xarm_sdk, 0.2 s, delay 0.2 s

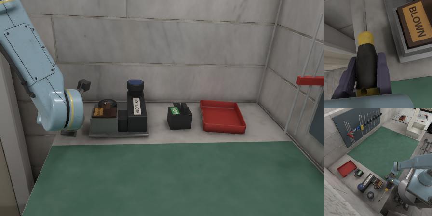R 365 330 44, -3 78 -63, 99 -5 -11, 33. Base. Camera 503 -332 433, 13 88 -45, 99 -12 5
arm.set_servo_cartesian([364.9, 329.7, 44.3, -170.2, -50.2, 79.4])
arm.set_gripper_position(384)
base.move(0.0, 0.0, 0.0)

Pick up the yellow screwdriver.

arm.set_servo_cartesian([355.4, 285.4, 83.5, -148.9, -28.6, 54.9])
arm.set_gripper_position(272)
